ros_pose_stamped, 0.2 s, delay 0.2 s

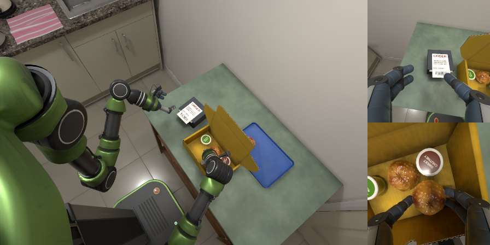R 459 -12 908, 16 -5 -99, -20 -98 2, 58, tips 0 -37 145, 12 38 147, -12 37 147. L 430 314 1065, 70 5 -71, 8 -100 0, 59, tips 0 39 145, 12 -37 147, -12 -38 147. Base. Camera 223 -109 1830, 25 35 -90, 83 -56 1
right_pose: {position: {x: 0.4593, y: -0.0119, z: 0.9085}, orientation: {x: 0.991, y: -0.102, z: 0.084, w: 0.017}}
right_gripper: {position: 0.0577}
right_thumb: {thumb_x: 0.0000, thumb_y: -0.0374, thumb_z: 0.1453}
right_index: {index_x: 0.0115, index_y: 0.0378, index_z: 0.1470}
right_middle: {middle_x: -0.0115, middle_y: 0.0370, middle_z: 0.1468}
left_pose: {position: {x: 0.4298, y: 0.3139, z: 1.0651}, orientation: {x: -0.923, y: -0.035, z: -0.382, w: 0.015}}
left_gripper: {position: 0.0592}
left_thumb: {thumb_x: 0.0000, thumb_y: 0.0388, thumb_z: 0.1451}
left_index: {index_x: 0.0115, index_y: -0.0375, index_z: 0.1465}
left_middle: {middle_x: -0.0115, middle_y: -0.0375, middle_z: 0.1468}
base: {forward: 0.0000, left: 0.0000, turn_left: 0.000}

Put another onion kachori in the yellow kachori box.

right_pose: {position: {x: 0.4592, y: -0.0122, z: 0.8838}, orientation: {x: 0.991, y: -0.101, z: 0.085, w: 0.016}}
right_gripper: {position: 0.0430}
right_thumb: {thumb_x: 0.0000, thumb_y: -0.0347, thumb_z: 0.1451}
right_index: {index_x: 0.0115, index_y: 0.0352, index_z: 0.1468}
right_middle: {middle_x: -0.0115, middle_y: 0.0354, middle_z: 0.1465}
left_gripper: {position: 0.0594}
left_thumb: {thumb_x: 0.0000, thumb_y: 0.0383, thumb_z: 0.1451}
left_index: {index_x: 0.0115, index_y: -0.0372, index_z: 0.1464}
left_middle: {middle_x: -0.0115, middle_y: -0.0373, middle_z: 0.1466}
base: {forward: 0.0000, left: -0.0001, turn_left: 0.000}
